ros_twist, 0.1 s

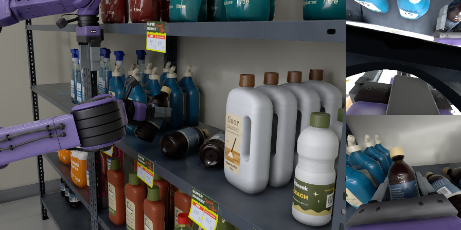R 650 -39 111, 97 19 -16, 19 -98 0, 64. L 478 111 250, 0 0 -100, 0 -100 0, 94. Camera 73 -1064 371, 51 83 -23, 85 -52 0

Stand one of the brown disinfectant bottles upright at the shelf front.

right_twist: {linear: {x: -0.043, y: 0.001, z: 0.027}, angular: {x: 0.12, y: -0.65, z: -0.19}}
right_gripper: {position: 0.055}
left_twist: {linear: {x: 0.000, y: 0.000, z: 0.000}, angular: {x: 0.00, y: 0.00, z: 0.00}}
left_gripper: {position: 0.094}
